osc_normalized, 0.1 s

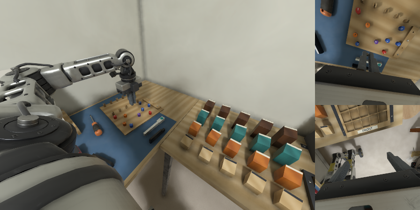R 294 -406 248, 0 0 -100, 0 -100 0, 110. L 360 435 146, 1 1 -100, 100 4 1, 8. Base. Head 40 37. Camera 107 56 458, 61 51 -61, 64 -77 0

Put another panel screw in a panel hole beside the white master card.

[0.000, 0.000, 0.000, 0.000, 0.000, 0.000, -1.00, -0.172, -0.023, -0.002, 0.009, 0.007, 0.238, 1.00, 0.000, 0.000, 0.000, 0.000, 0.000]
